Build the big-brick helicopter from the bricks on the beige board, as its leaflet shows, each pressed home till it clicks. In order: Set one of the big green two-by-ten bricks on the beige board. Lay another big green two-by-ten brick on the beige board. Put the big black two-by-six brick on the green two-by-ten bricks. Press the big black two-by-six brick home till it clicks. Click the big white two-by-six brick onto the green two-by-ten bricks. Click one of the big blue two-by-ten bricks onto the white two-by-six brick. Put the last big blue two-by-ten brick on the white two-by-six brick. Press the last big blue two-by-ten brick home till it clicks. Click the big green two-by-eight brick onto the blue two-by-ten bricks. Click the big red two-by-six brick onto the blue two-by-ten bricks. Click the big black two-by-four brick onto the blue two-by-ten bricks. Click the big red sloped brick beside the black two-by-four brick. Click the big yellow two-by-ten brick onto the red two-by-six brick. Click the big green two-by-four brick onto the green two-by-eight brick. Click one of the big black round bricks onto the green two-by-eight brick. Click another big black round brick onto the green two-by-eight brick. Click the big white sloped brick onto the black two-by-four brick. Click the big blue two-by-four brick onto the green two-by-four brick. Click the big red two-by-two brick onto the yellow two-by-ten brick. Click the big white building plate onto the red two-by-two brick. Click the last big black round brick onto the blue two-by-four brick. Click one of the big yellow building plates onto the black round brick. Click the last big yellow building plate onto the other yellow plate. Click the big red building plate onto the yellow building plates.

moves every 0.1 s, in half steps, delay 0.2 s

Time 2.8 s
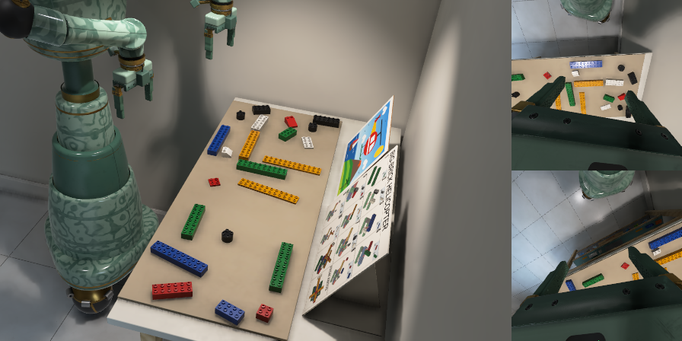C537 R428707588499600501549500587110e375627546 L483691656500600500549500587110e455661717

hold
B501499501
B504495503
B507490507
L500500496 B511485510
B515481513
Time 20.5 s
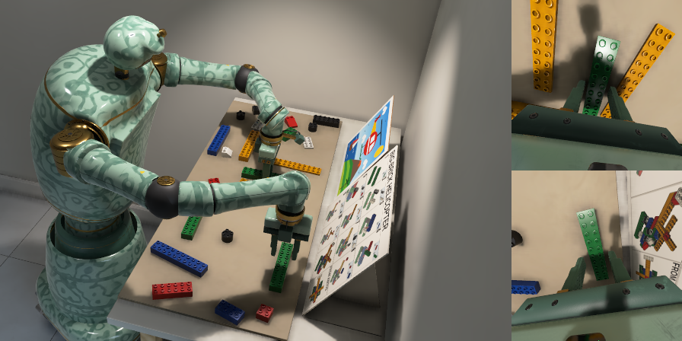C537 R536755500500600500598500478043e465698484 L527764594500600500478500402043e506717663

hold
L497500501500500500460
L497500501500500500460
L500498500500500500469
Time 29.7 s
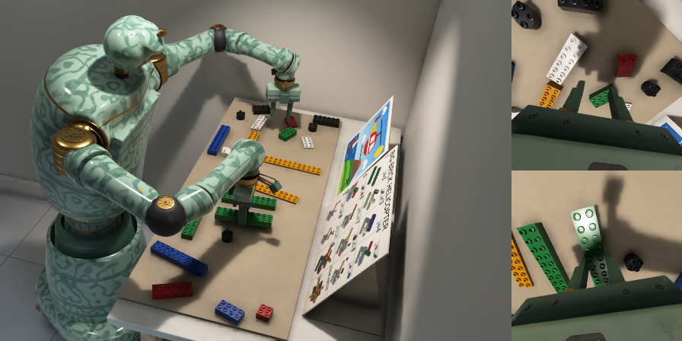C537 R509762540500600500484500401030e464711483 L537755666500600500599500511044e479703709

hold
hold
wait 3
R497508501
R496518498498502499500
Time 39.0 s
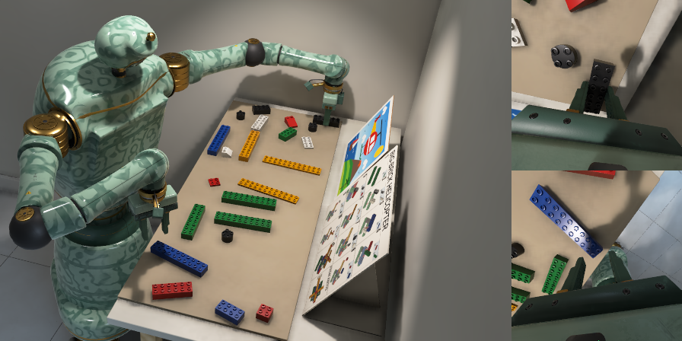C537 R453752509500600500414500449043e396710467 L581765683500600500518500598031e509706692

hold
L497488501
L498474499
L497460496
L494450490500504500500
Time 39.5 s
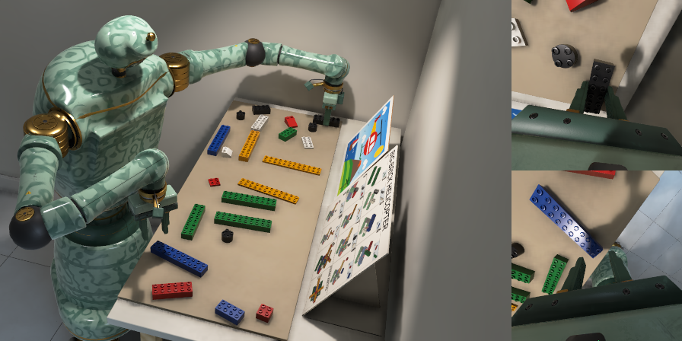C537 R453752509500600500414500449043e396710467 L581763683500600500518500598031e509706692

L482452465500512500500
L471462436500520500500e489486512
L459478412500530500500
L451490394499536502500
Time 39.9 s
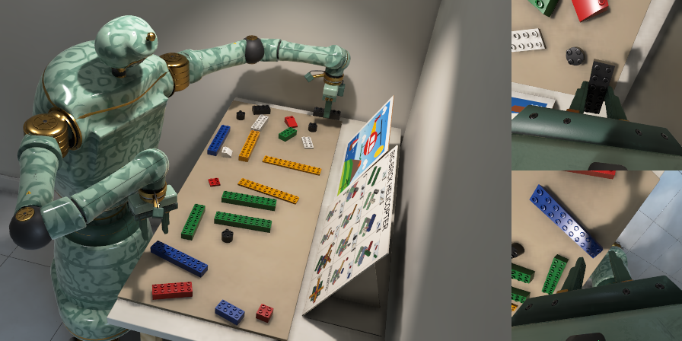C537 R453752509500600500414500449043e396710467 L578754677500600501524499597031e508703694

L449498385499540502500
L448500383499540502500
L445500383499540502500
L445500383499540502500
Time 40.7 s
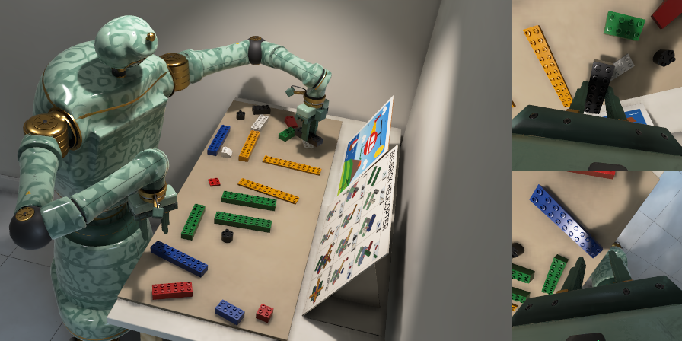C537 R453752509500600500414500449043e396710466 L557752628500600501573499568031e515701684

L447500384497540501500e532498429
L448500383497540501500
L447496384500538500500
L448500387500538500500
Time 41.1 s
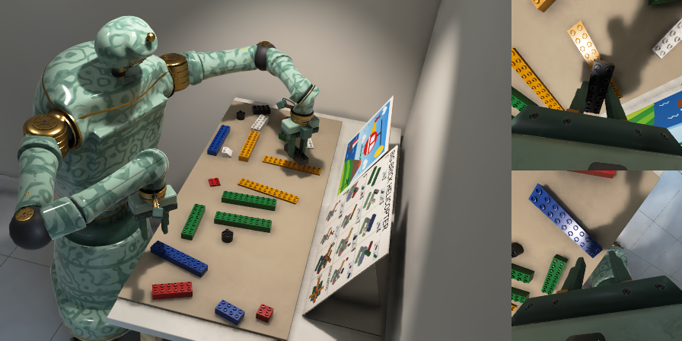C537 R453752509500600500414500449043e396710466 L546752602500600500590500544031e522700668

L449500385497540501500
L449500385497540501500
L449498385498538499500
L449500388498536499500
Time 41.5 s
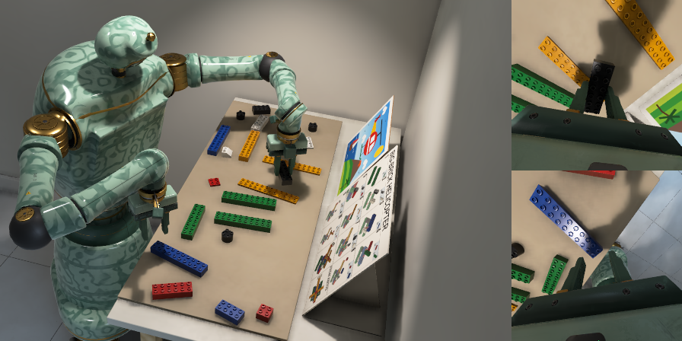C537 R453752509500600500414500449043e396710467 L535752577499600501599500515031e526700645

L456508405498532499500
L467516427498526499500
L481518455498516499500
L493520480
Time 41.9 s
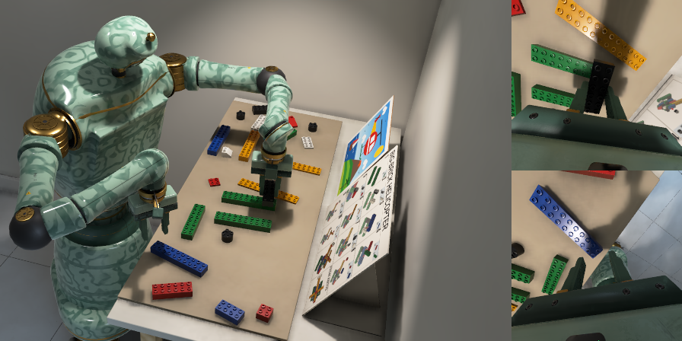C537 R453752509500600500414500449043e396710466 L525753554500600501599500489031e523702625

L498512495
hold
hold
hold
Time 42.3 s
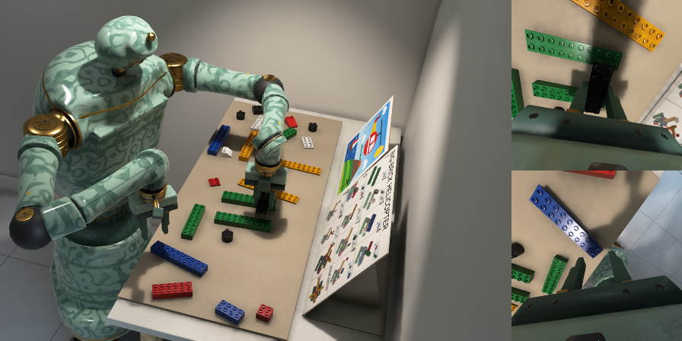C537 R453752509500600500414500449043e396710467 L523757550500600500599500484031e523704622

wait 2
L498500504
hold
L499498502
hold
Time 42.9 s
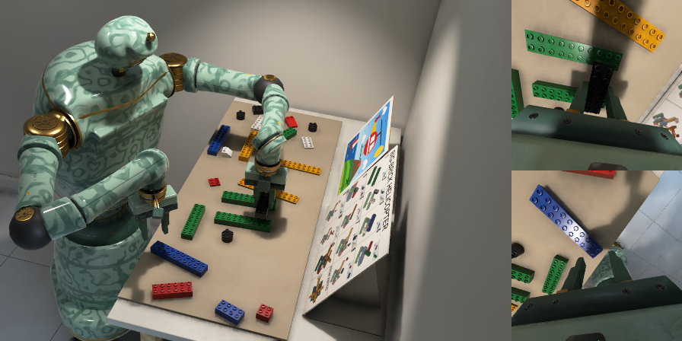C537 R453752509500600500414500449043e396710466 L523757550500600500599500484031e523704622

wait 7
L501506503
L501512503
L499512502
L499508502
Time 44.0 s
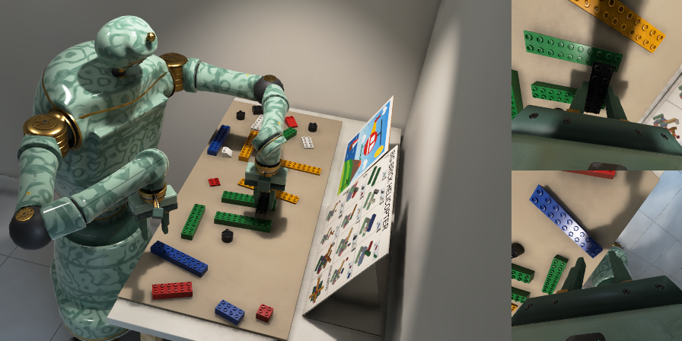C537 R453752509500600500414500449043e396710466 L523758551500600500599500484031e523705623

L499506502
L500504500
L498506499
L498512499500500500500
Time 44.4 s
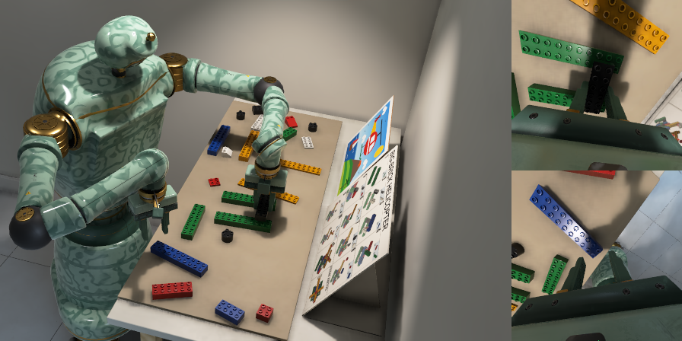C537 R453752509500600500414500449043e396710467 L523760551500600500599500484031e523705623

L499518502
L499520502499500502500
L499522502
hold
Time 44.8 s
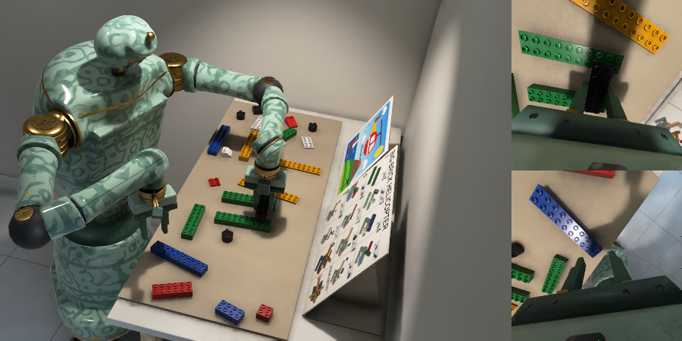C537 R452752509500600500414500449043e396710467 L523760551500600501599500484031e523706622

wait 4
L499520502
L499522502502500501500
L499524502
L499524502504500502500
hold
hold
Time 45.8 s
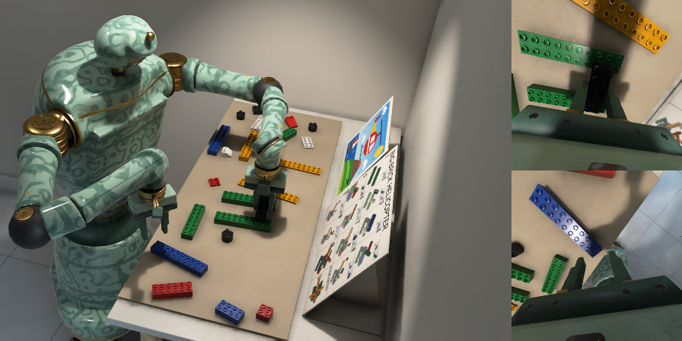C537 R452752509500600500414500449043e396710467 L523760551500600501599500484031e523706622

hold
L499514502
L499506502500500500510
L499504502
hold
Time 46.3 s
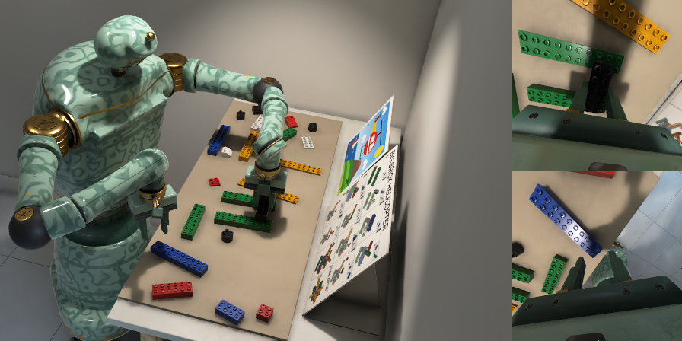C537 R453752509500600500414500449043e396710466 L523761551500600501599500484041e523706622

L497496501
L498496499
L500486500
L499476502
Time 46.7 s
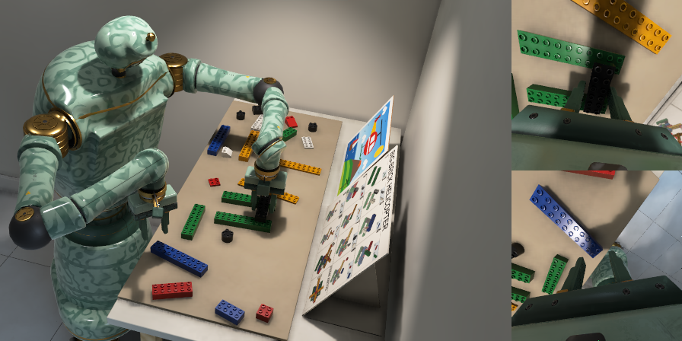C537 R453752509500600500414500449043e396710466 L523760550500600501599500484041e523706622

L499472502
L500474500
L500484500
L500494500497500501500
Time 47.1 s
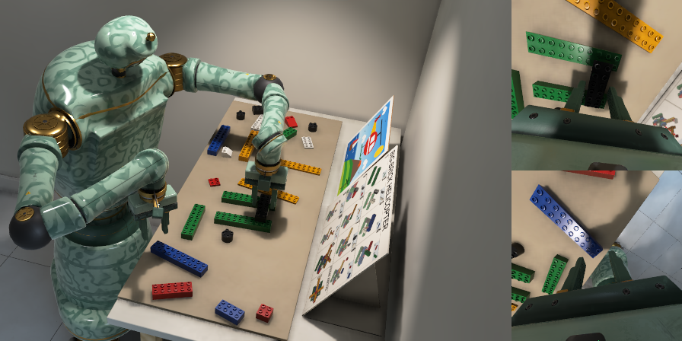C537 R453752509500600500414500449043e396710466 L523755551500600501599500484041e523702622

hold
L499500502
hold
L499500502500500500473
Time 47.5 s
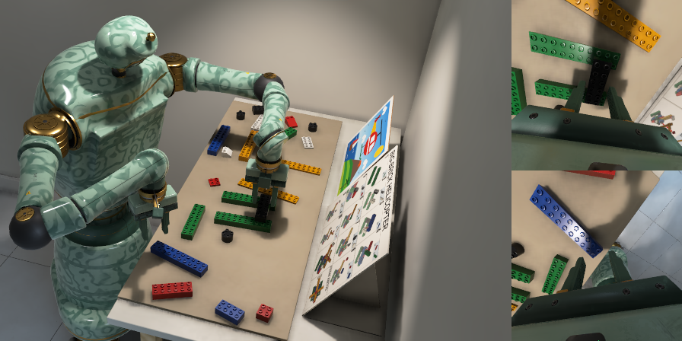C537 R453752509500600500414500449043e396710466 L523754551500600500599500484041e523702623

hold
hold
hold
L498500499
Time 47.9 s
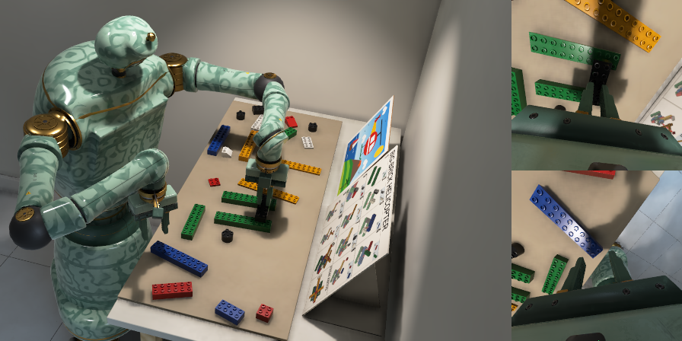C537 R453752509500600500414500449043e396710466 L523754551500600500599500484014e523702623

L498506499
L499510502
L499514502
L499516502
L499524502502500501500
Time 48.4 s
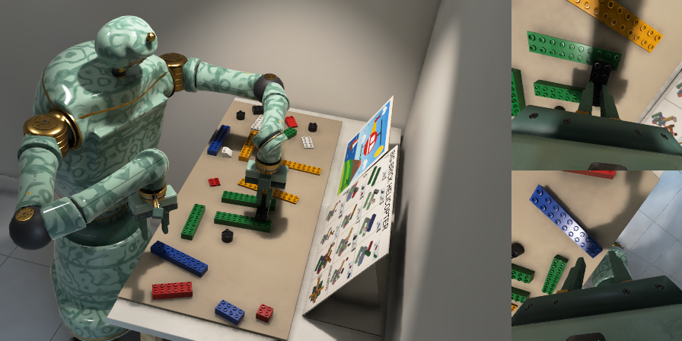C537 R453752509500600500414500449043e396710467 L523755550500600500599500484014e523703623

L499528502
hold
hold
L499528502501500503500
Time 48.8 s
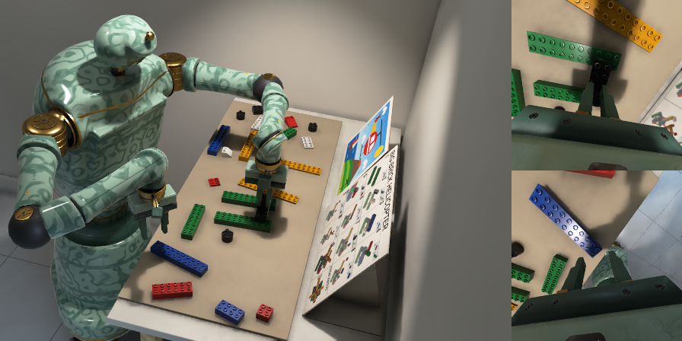C537 R452752509500600500414500449043e396710467 L523756550500600500599500484014e523703622

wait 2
L499522502
L499518502
L499524502
L499532502501500503500
L499534502
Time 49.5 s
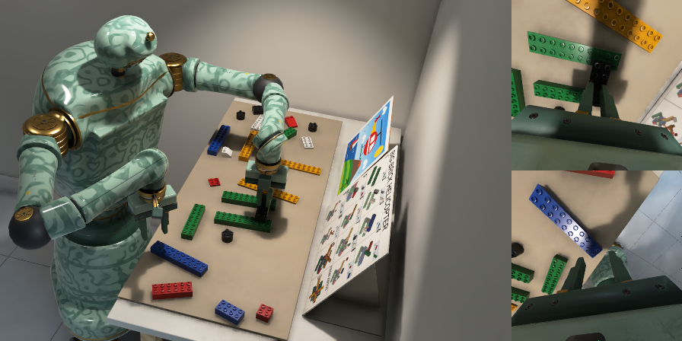C537 R452752509500600500414500449043e396710467 L523756550500600501599500484014e523703622

hold
hold
hold
L499526502499500502500
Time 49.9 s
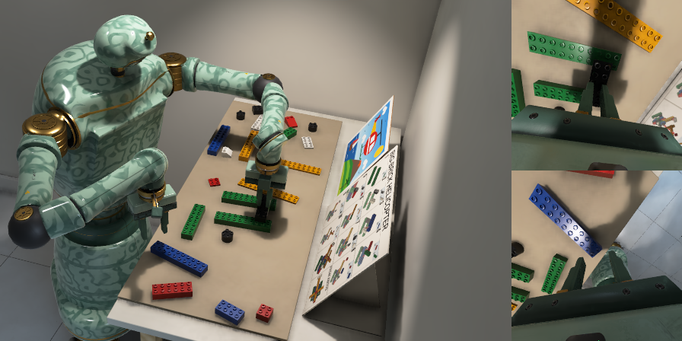C537 R452752509500600500414500449043e396710467 L523756550500600501599500484014e523703622

L499520502497498501500
L499528502499498502500
L498536504
L498538504
hold
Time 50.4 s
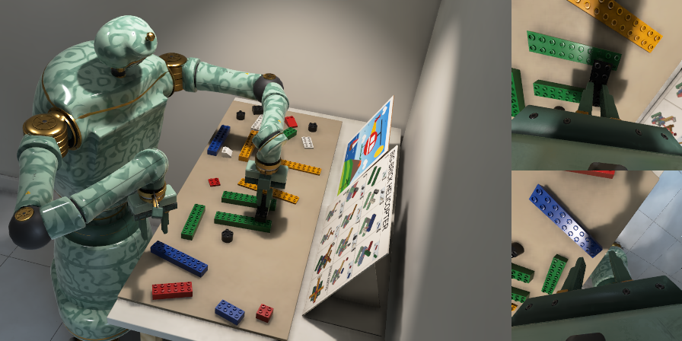C537 R452752509500600500414500449043e396710467 L523756550500600500599500485014e523703622

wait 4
L499530502501500503500
L499522502
L499530502
L499540502501500503500
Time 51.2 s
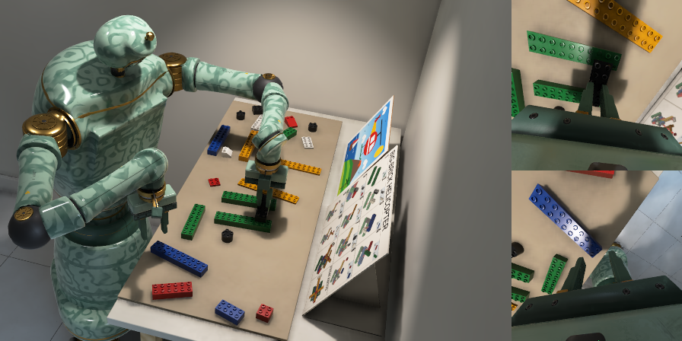C537 R452752509500600500414500449043e396710466 L523756550500600501599500485014e523703622

L499542502
hold
hold
hold
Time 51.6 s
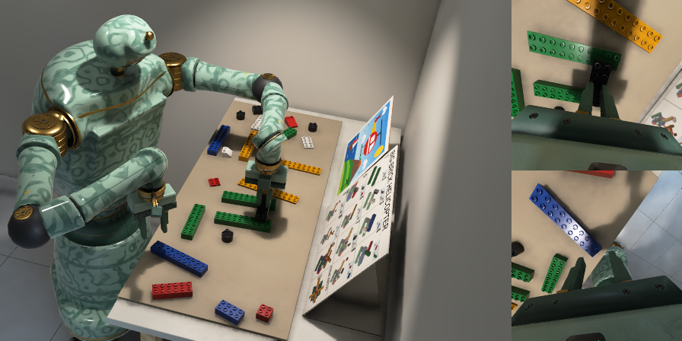C537 R452752510500600500414500449043e396710467 L523756550500600501599500485014e523703622

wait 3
L499530502
L499522502499500502500
L499530502
L499540502501500503500
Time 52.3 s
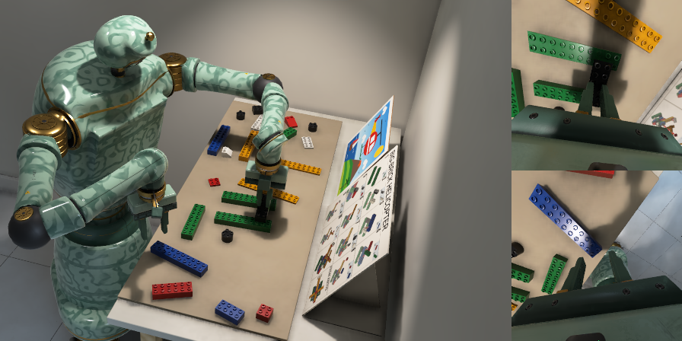C537 R452752509500600500414500449043e396710466 L523756550500600501599500485014e523703622

L499542502
hold
hold
hold
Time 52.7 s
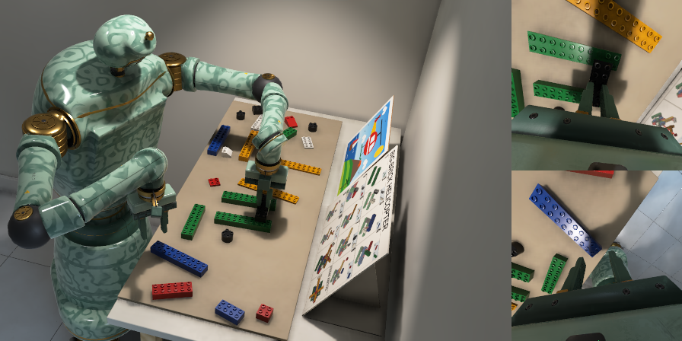C537 R452752510500600500414500449043e396710467 L523756550500600502599500485014e522703621

L499530502498500504500
L499522502496500503500
L499530502
L498540504501500503500
L498542504
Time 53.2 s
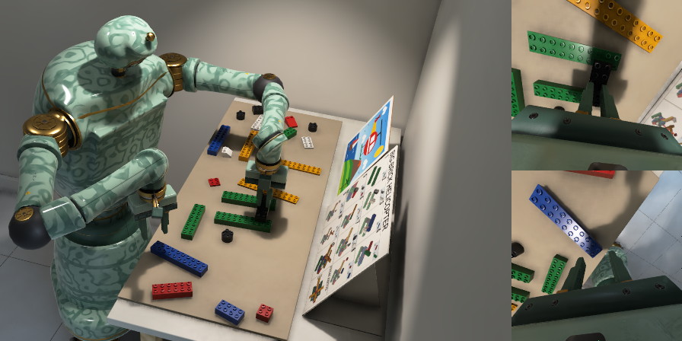C537 R452752509500600500414500449043e396710466 L523756550500600500599500485014e523703622

hold
hold
hold
L499522502499500502500
L499504502500500500500
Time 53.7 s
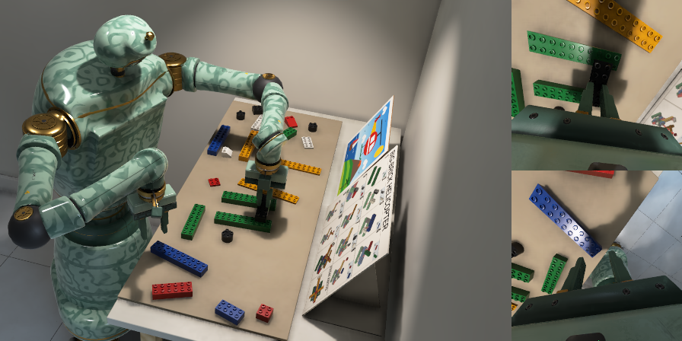C537 R452752509500600500414500449043e396710467 L523756550500600501599500485014e523703622

L500496500
L500492500497500501527
hold
hold
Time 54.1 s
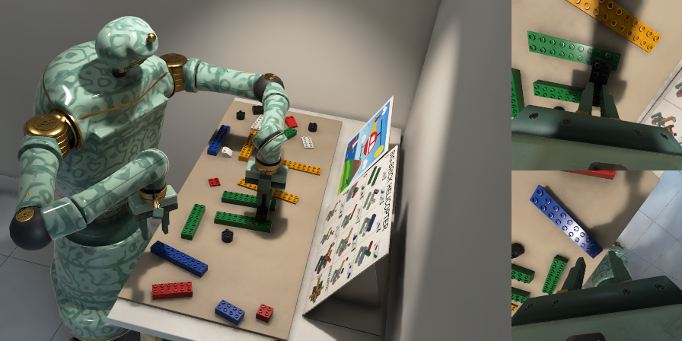C537 R453752509500600500414500449043e396710466 L523755550500600501599500485021e523702622

hold
L499502502
L499512502503502499500
L500524500505502498500
L500524500507500499500
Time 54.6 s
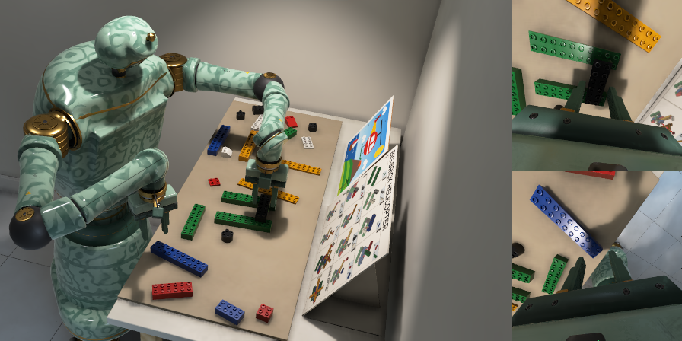C537 R453752509500600500414500449043e396710466 L523755551500600500599500485041e523702622

L499520502
L497512501503500499500
hold
hold
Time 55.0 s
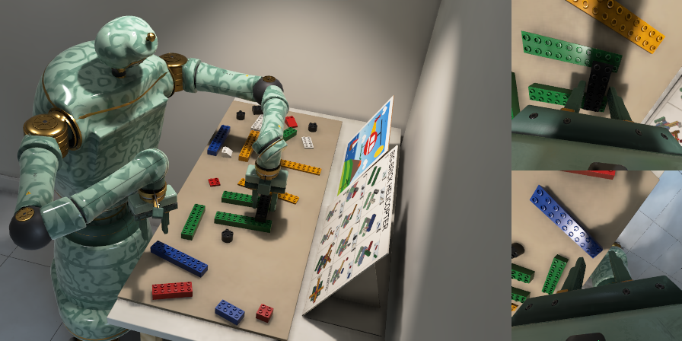C537 R453752509500600500414500449043e396710466 L523760551500600504599500484041e522704620

L499500502500500500460
hold
hold
hold
